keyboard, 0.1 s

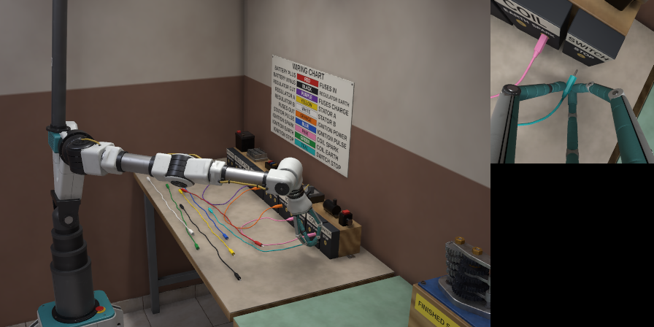R 230 929 1740, 29 95 11, 35 0 -94, 5, tips 0 -18 198, 5 1 200, -2 2 199. Base. Camera 997, 0 34 94, 100 0 0

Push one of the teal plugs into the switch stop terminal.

> z17 thumb 0 -1 0
